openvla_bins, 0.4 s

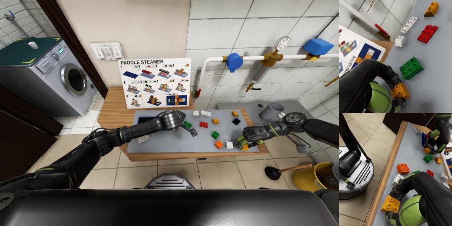R 391 169 586, -1 67 75, -100 -8 6, 25, tips 15 25 125, 24 66 126, 6 66 126, -10 40 59, -21 40 54. L 48 69 656, -10 54 84, -49 70 -51, 25, tips 15 -26 124, 23 -67 125, 6 -66 126, -10 -40 60, -21 -40 54. Base. Head 0 54. Camera 608, 0 -59 -81

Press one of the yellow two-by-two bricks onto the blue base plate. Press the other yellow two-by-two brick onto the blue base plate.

127 102 116 128 128 128 29 127 126 129 128 129 128 128 128 128 128 129 127 128 129 126 109 111 102 129 158 171 29 128 128 128 128 128 128 128 128 128 128 127 126 128 127 127 128 128 128 128 128
